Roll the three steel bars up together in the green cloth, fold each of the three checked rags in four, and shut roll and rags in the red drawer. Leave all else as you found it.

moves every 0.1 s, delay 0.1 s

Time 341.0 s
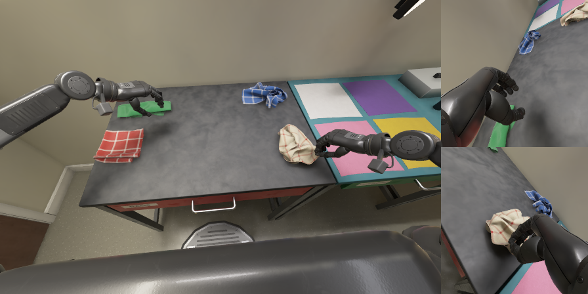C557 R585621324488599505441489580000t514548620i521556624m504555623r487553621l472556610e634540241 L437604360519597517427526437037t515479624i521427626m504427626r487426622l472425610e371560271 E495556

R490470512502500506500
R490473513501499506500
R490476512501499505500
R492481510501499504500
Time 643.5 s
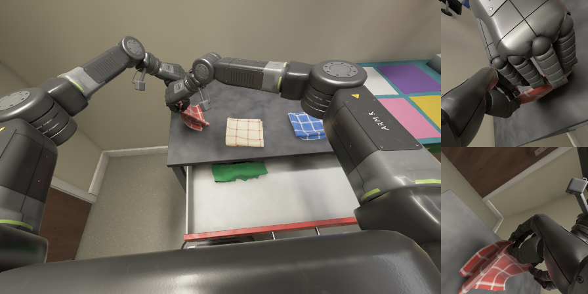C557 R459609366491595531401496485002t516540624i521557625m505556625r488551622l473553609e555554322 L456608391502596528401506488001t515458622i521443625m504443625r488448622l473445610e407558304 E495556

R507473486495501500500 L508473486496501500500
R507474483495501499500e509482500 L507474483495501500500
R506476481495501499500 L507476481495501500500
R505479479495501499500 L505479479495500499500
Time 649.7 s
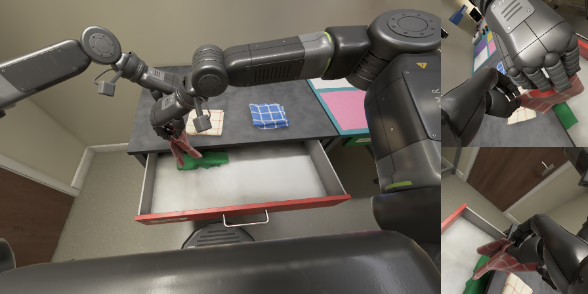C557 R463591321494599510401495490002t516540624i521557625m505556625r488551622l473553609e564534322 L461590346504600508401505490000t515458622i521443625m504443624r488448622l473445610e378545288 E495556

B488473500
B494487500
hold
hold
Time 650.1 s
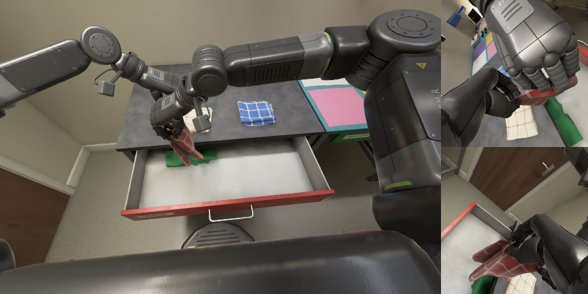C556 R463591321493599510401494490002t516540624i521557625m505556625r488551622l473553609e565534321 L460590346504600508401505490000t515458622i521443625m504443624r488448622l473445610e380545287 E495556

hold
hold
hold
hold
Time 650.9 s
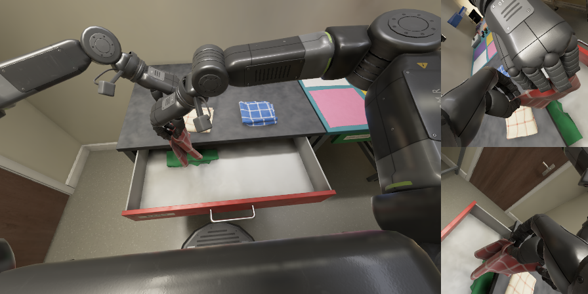C557 R464591321494599510401495490002t516540624i521557625m505556625r488551622l473553609e568534321 L461590346504600508401505490000t515458622i521443625m504443624r488448622l473445610e382545287 E495556

hold
hold
hold
hold
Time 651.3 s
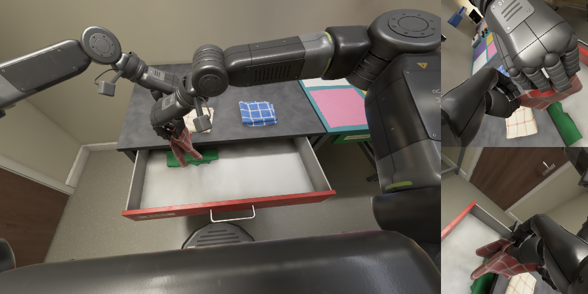C557 R464591321494599510401495490002t516540624i521557625m505556625r488551622l473553609e568534321 L461590346504600508401505490000t515458622i521443625m504443624r488448622l473445610e382545287 E495556

hold
hold
hold
hold
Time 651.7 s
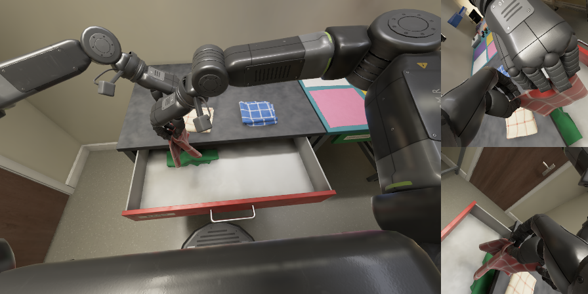C557 R464591321494599510401495490002t516540624i521557625m505556625r488551622l473553609e568534321 L461590346504600508401505490000t515458622i521443625m504443624r488448622l473445610e382545287 E495556

hold
hold
hold
hold
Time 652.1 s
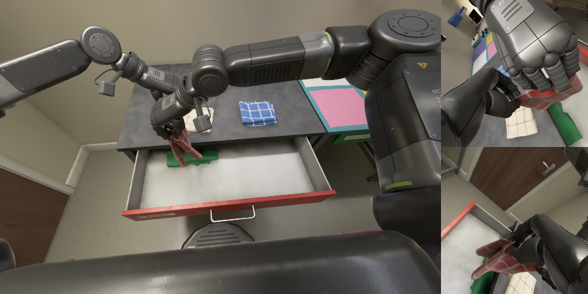C557 R464591321494599510401495490002t516540624i521557625m505556625r488551622l473553609e568534321 L461590346504600508401505490000t515458622i521443625m504443624r488448622l473445610e382545287 E495556

hold
hold
hold
hold
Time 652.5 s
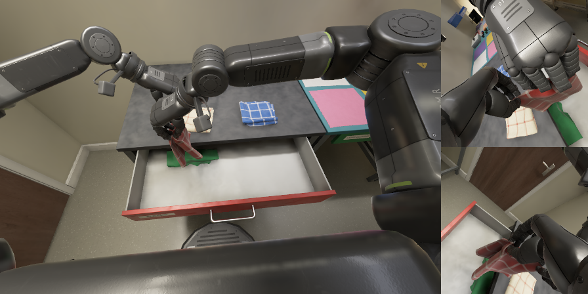C557 R464591321494599510401495490002t516540624i521557625m505556625r488551622l473553609e568534321 L461590346504600508401505490000t515458622i521443625m504443624r488448622l473445610e382545287 E495556

hold
hold
hold
hold
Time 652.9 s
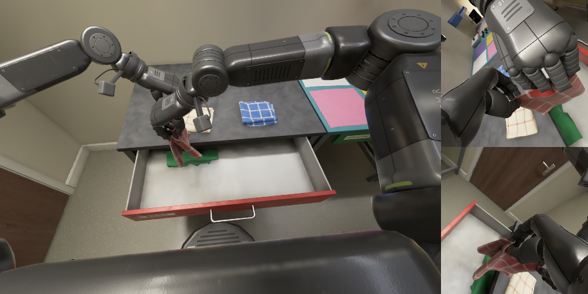C557 R464591321494599510401495490002t516540624i521557625m505556625r488551622l473553609e568534321 L461590346504600508401505490000t515458622i521443625m504443624r488448622l473445610e382545287 E495556

hold
hold
hold
hold
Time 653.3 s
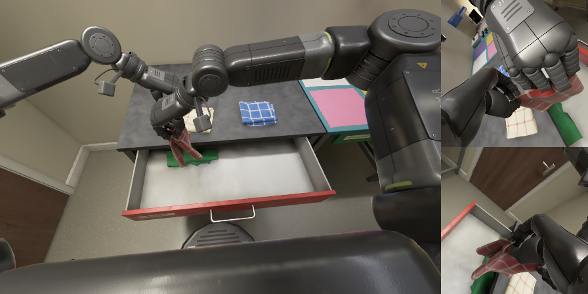C557 R464591321494599510401495490002t516540624i521557625m505556625r488551622l473553609e568534321 L461590346504600508401505490000t515458622i521443625m504443624r488448622l473445610e382545287 E495556

hold
hold
hold
hold
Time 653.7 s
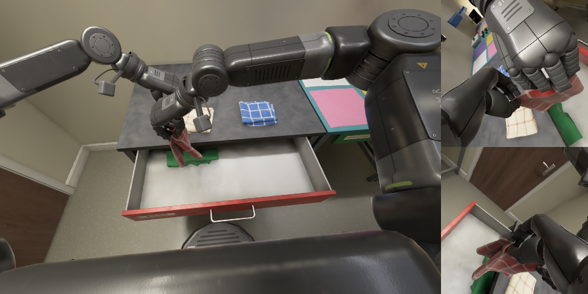C557 R464591321494599510401495490002t516540624i521557625m505556625r488551622l473553609e568534321 L461590346504600508401505490000t515458622i521443625m504443624r488448622l473445610e382545287 E495556

hold
R504500494 L504500494
R507501488 L507501488
R511503480 L511503480
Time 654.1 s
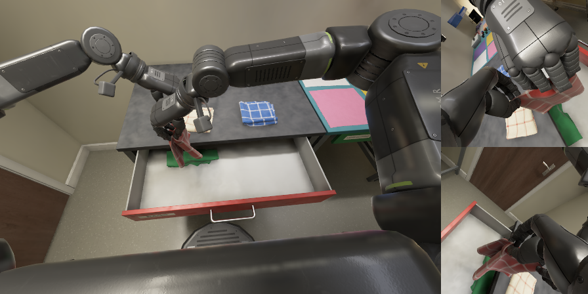C557 R464591320494599510401495490002t516540624i521557625m505556625r488551622l473553609e568534321 L462590345504600508401505490000t515458622i521443625m504443624r488448622l473445610e382545287 E495556

R513504476 L513504476
R514506476 L514506476
R515508478 L515508478
R516509481 L516509481
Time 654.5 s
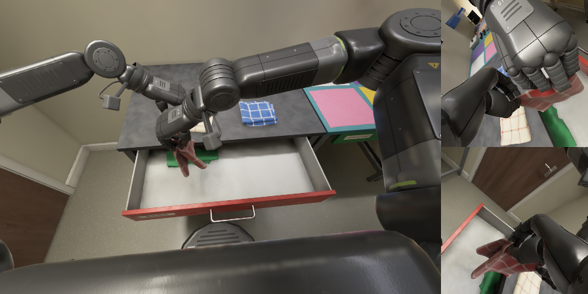C557 R468593312494599510401495490002t516540624i521557625m505556625r488551622l473553609e571533320 L466592337504600508401505490000t515458622i521443625m504443624r488448622l473445610e380545285 E495556

R516510484e512501497 L516510484
R517510488 L517510488e503499504
R518511491 L518511491
R519512493 L519512493
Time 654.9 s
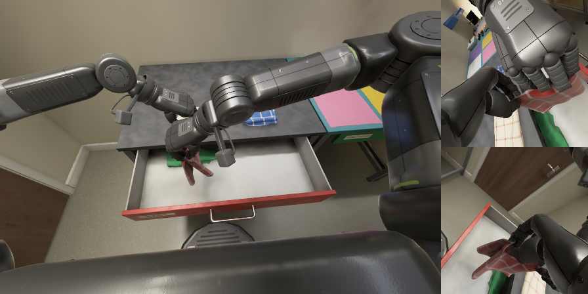C557 R474597307494599510401495490002t516540624i521557625m505556625r488551622l473553609e576534319 L472596332504600508401505490000t515458622i521443625m504443624r488448622l473445610e381546286 E495556

R521515493 L521514494
R522516494 L522516494
R522517495 L522517495
R521519496 L521519495
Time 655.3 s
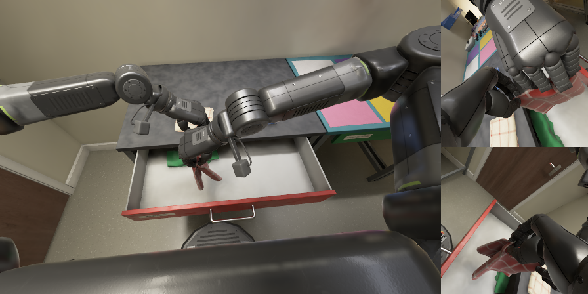C557 R482603305494599510401495490002t516540624i521557625m505556625r488551622l473553609e583537317 L479602330504600507401505490000t515458622i521443625m504443624r488448622l473445610e385547290 E495556

R519520496 L519520496
R515520497 L516520497
R512521497 L512520498
R509521498 L509521498e509509506
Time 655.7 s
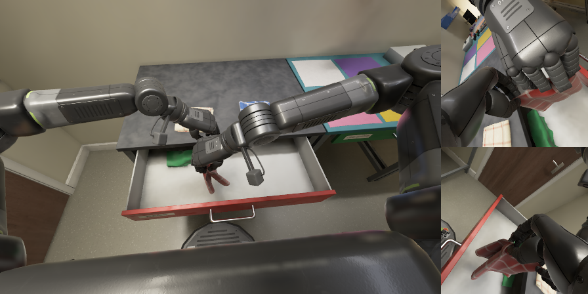C557 R488610304494599510401495490002t516540624i521557625m505556625r488551622l473553609e589543314 L486610329504600507401505490000t515458622i521443625m504443624r488448622l473445610e389550294 E495556

R507522499 L506521499e506508504
R505523500 L505523499e507509504
R504524499 L504524499
R504523499 L503523500
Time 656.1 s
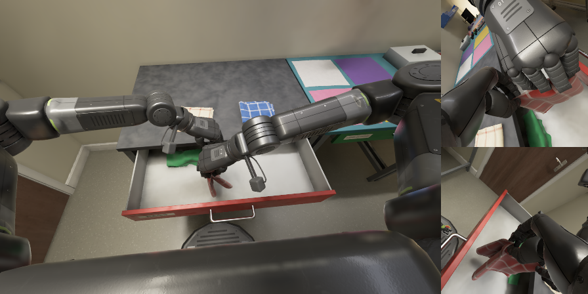C557 R491619304494599510401495490002t516540624i521557625m505556625r488551622l473553609e591549313 L488619329504600507401505490000t515458622i521443625m504443624r488448622l473445610e392554296 E495556

R503521500 L502521499
R502517500 L502516500
R500513499 L501513499
R500507499
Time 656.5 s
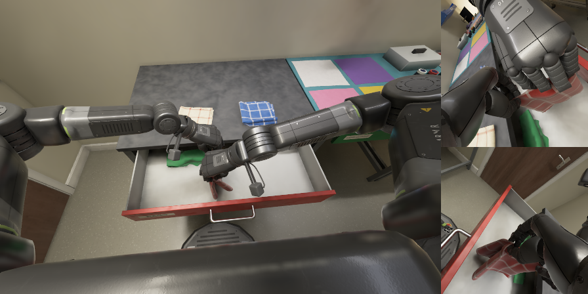C557 R492627304494599510401495490002t516540624i521557625m505556625r488551622l473553609e592555313 L489627329504600507401505490000t515458622i521443625m504443624r488448622l473445610e394559297 E495556

hold
hold
hold
hold
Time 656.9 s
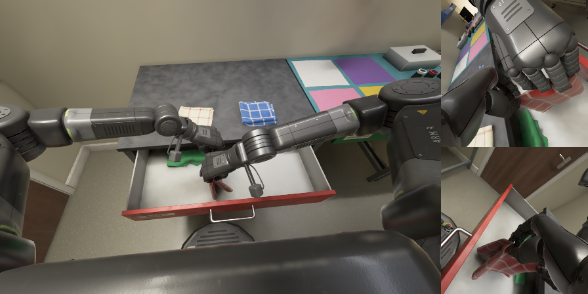C557 R492629304494599510401495490002t516540624i521557625m505556625r488551622l473553609e592557313 L489628329504600508401505490000t515458622i521443625m504443624r488448622l473445610e394560297 E495556

hold
R499499499 L499500499
hold
R499499499
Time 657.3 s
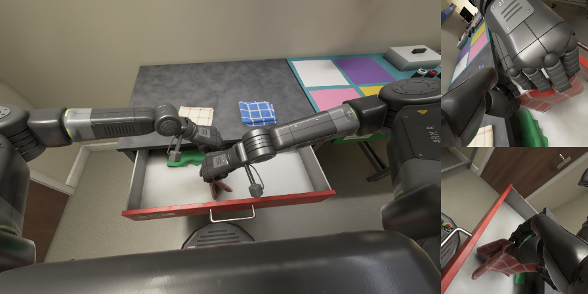C557 R492629304494599510401495490002t516540624i521557625m505556625r488551622l473553609e592557313 L489628329504600508401505490000t515458622i521443625m504443624r488448622l473445610e394560297 E495556

hold
hold
hold
hold
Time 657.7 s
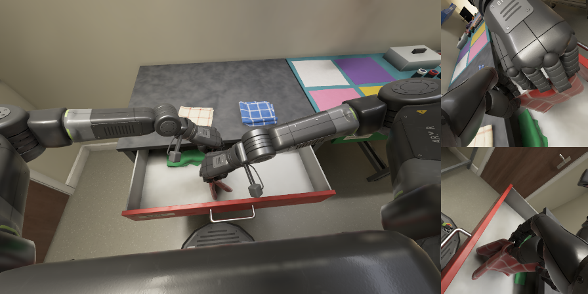C557 R492629304494599510401495490002t516540624i521557625m505556625r488551622l473553609e591557313 L489628329504600508401505490000t515458622i521443625m504443624r488448622l473445610e394560297 E495556

hold
hold
hold
hold
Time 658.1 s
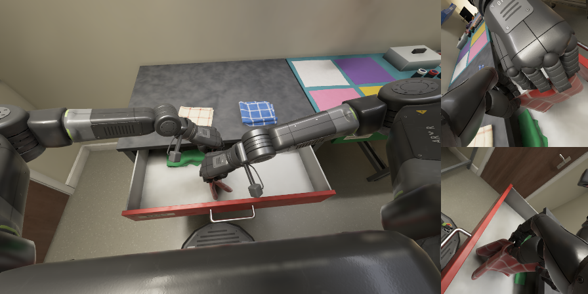C557 R491629304494599510401495490002t516540624i521557625m505556625r488551622l473553609e591557313 L489628329504600508401505490000t515458622i521443625m504443624r488448622l473445610e394560297 E495556

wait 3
R499505499 L499505499
R498511499 L498511499500499499500
R496518499500500499500 L496518499
R493519498501500498500 L493519499500500498500
R487517498501500497500e480511508 L487517498501500497500
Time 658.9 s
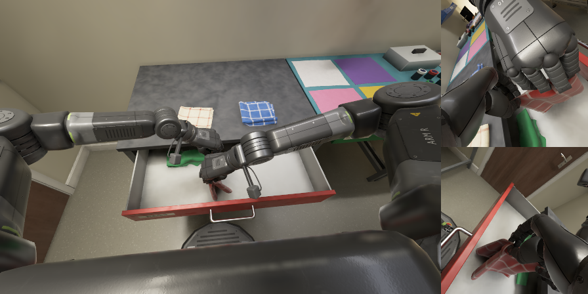C557 R491632304494599510401495490002t516540624i521557625m505556625r488551622l473553609e590559313 L488632329505600507401506489000t515458622i521443625m504443624r488448622l473445610e394562296 E495556

R481513497501500496500e473508511 L481513497501500496500
R476510497501500496500e468508512 L477510497501500495500
R475509496500500495500e468512509 L475509497500500495500
R475509496500500496500e468511508 L475509497500500496500
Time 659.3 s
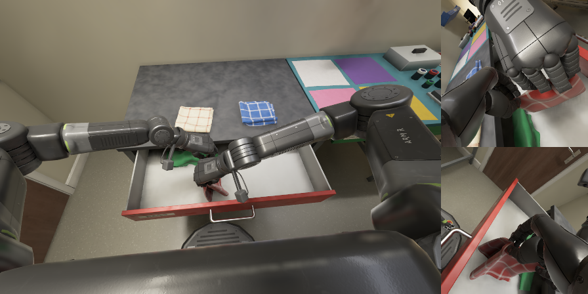C557 R485638303499599511401500490002t516540624i521557625m505556625r488551622l473553609e581563316 L483638328509599508401510490000t515458622i521443625m504443624r488448622l473445610e389566291 E495556

R476509497501500496500 L476509497500500497500
R477510497501500497500 L477510497501500497500
R477510497501500497500 L477510497501500496500
R478510497500500497500 L477511497500500496500
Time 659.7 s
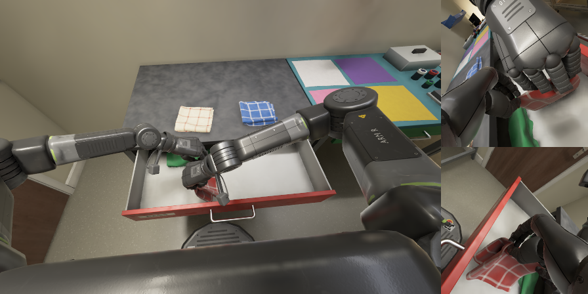C557 R476642302504599511401506490002t516540624i521557625m505556625r488551622l473553609e570567319 L474641327514599509402515490000t515458622i521443625m504443624r488448622l473445610e383570283 E495556

R478511497500500497500 L478512497500500497500
R479512497501500497500 L479513497500500497500
R480513497501500497500 L480513497501500497500e492508484
R480514497501500497500 L480514497500500497500
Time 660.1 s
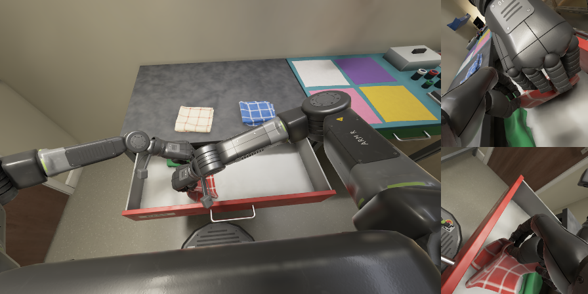C557 R468647302509599511401510490002t516540624i521557625m505556625r488551622l473553609e559570320 L465646327519598509403520490000t515458622i521443625m504443624r488448622l473445610e379574276 E495556

R481515497 L481515497500500498500
R482516497500500498500 L482516497500500498500
R482516498 L482517497501500498500
R483517498501500498500 L482517498
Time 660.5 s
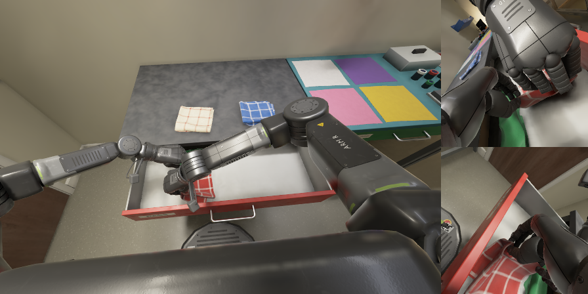C557 R460652301512599511401513490002t516540624i521557625m505556625r488551622l473553609e549574318 L458652326523597509403524490000t515458622i521443625m504443624r488448622l473445610e377577270 E495556

R483517497 L482517498500500498500
R483517497501500499500 L483517498
R483517497500500499500e483520488 L483517497500500499500
R484516498e487525485 L485516498
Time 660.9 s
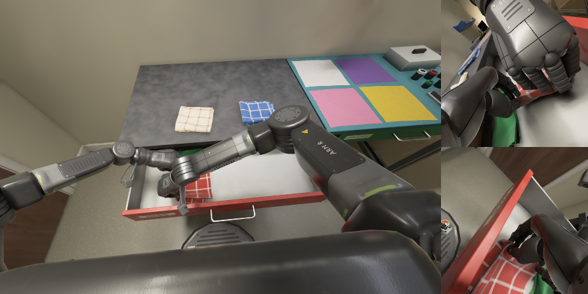C557 R454659300515598512402516490002t516540624i521557625m505556625r488551622l473553609e541579316 L451659325525596509404526490000t515458622i521443625m504443624r488448622l473445610e377582266 E495556

R487514498500500499500e490527484 L487514498500500499500
R490511499e492521486 L490511498
R493508499e494515489 L493509498
R496504499e496508494 L496504499
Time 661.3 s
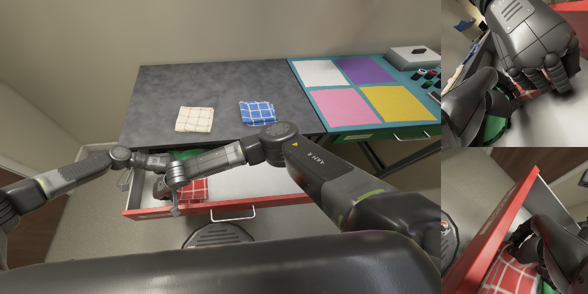C557 R448665300516598512402517490002t516540624i521557625m505556625r488551622l473553609e537588310 L446665324526596509404527490000t515458622i521443625m504443624r488448622l473445610e377585264 E495556

Re498504497
hold
hold
hold
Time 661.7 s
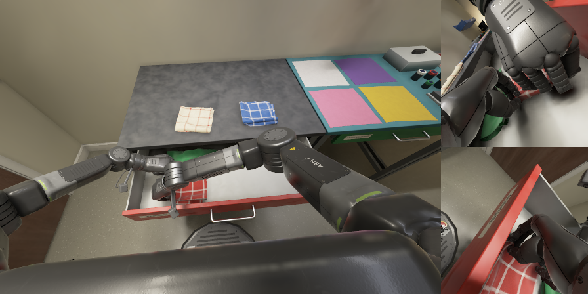C557 R447667300516598512402517490002t516540624i521557625m505556625r488551622l473553609e536590309 L444666324527596509404527490000t515458622i521443625m504443624r488448622l473445610e378586264 E495556

hold
hold
L502499500
hold
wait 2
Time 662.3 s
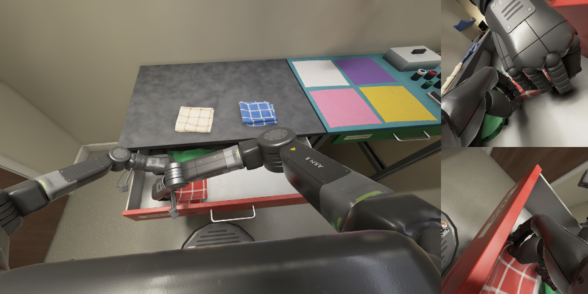C557 R447667300516598512402517490002t516540624i521557625m505556625r488551622l473553609e536590309 L445666325526596509404527490000t515458622i521443625m504443624r488448622l473445610e378586264 E495556

Li500507498
Rt500499499i500501499m500502500r499505500l499504501 Lt501498499i500502499m500499500r499495500l499496500
Rt499490500i500508500m499509500r499511500l499509501 Lt500509501i500494500m500492500r499489500l499491500
R502500499t499485501i500513501m499513501r500515500l499517500 Lt500517502i500488500m500488501r500484500l498485500
Rt500486501i500512501r501510500l500512500 Lt500518502i500487501m500489501r501490499l500488500
Rm500506500r500510500 Lt500511501r500492500l501492500
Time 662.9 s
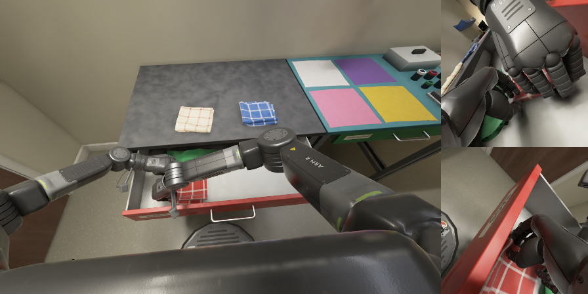C557 R447667300516598512402517490022t515530624i521566626m504566625r487563622l472566610e536590309 L445666325526596509404527490019t515469624i521435625m504434625r487435622l471434610e378586264 E495556

Rt500496500l501505500 Li500497500r500496500l501496499
hold
Rr500501500 Ll500499500
hold
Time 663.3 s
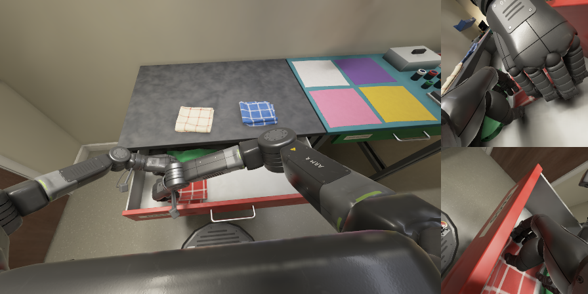C557 R447667300516598512402517490032t515524624i521570626m504570625r487571622l473572610e537590309 L445666325526596509404527490031t515477624i521430625m504430626r488430622l472428609e378586264 E495556

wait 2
R498495500 L498496499
R496492499500500502500e500504498 L496492499500500501500
R495487499500500503500e504509496 L495487499500500503500
R497485498500500504500e508513493 L497484499500500504500
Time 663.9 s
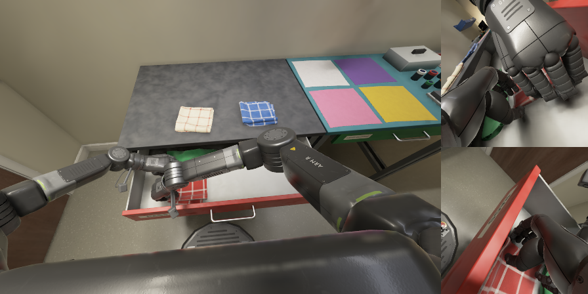C557 R446665300515598512402517490032t515523624i521570626m504570625r487570622l473573610e536590309 L444665324526596509404527490031t515477624i521430625m504430626r488430622l472428609e377585263 E495556

R498482500500500504500e510511494 L499482499500500505500
R501482500500500505500e511507497 L500481500500500505500
R503481500499500505500 L502481499500500505500
R503481499499500505500 L503481500499500505500
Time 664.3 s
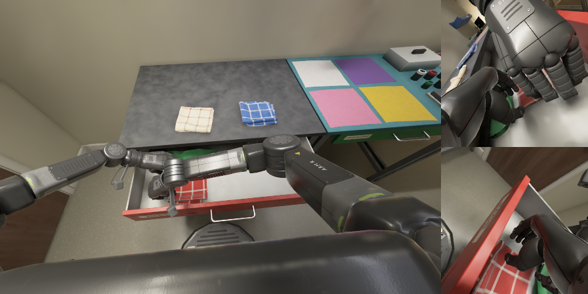C557 R445660300510599512401511490032t515523624i521570626m504570625r487570622l473573610e540594307 L443659324521597509403521490031t515477624i521430625m504430626r488430622l472428609e374580264 E495556

R503484500500500504500 L504484499499500504500
R503489499500500503500 L503488500499500503500
hold
R501497500
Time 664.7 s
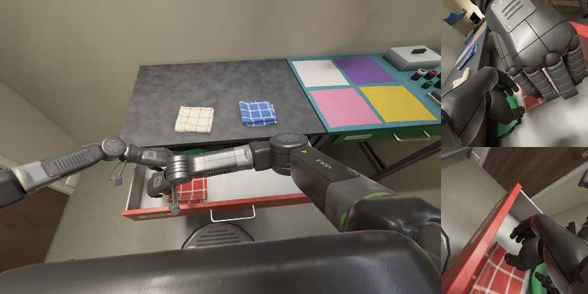C557 R446654299505599511401506490032t515523624i521570626m504570625r487570622l473573610e544594308 L443654324515598508402516490031t515477624i521430625m504430626r488430622l472428609e373575265 E495556

L501499499
hold
hold
R502490499500500501500t500499500i500501499m500502500r500502500l500501500 L502489499501500501500t500501500i500499500m500498500r500498500l500498500e497491501
